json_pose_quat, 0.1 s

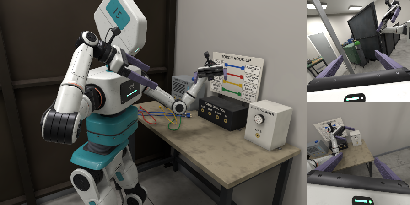R 293 -130 1285, 61 61 -50, 55 -78 -29, 128. L 488 155 1233, 13 -99 -7, -98 -12 -19, 128. Base. Camera 615 -913 1470, -34 88 -33, 93 36 1
{"right": {"position": [0.293, -0.130, 1.285], "rotation": [0.267, -0.844, -0.190, -0.424], "gripper": 0.128}, "left": {"position": [0.488, 0.155, 1.233], "rotation": [0.399, 0.503, -0.531, 0.553], "gripper": 0.128}, "base": [0.000, 0.000, 0.000]}

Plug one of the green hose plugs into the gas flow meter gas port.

{"right": {"position": [0.292, -0.130, 1.285], "rotation": [0.267, -0.844, -0.190, -0.425]}, "left": {"position": [0.488, 0.154, 1.233]}, "base": [0.019, 0.001, 0.069]}
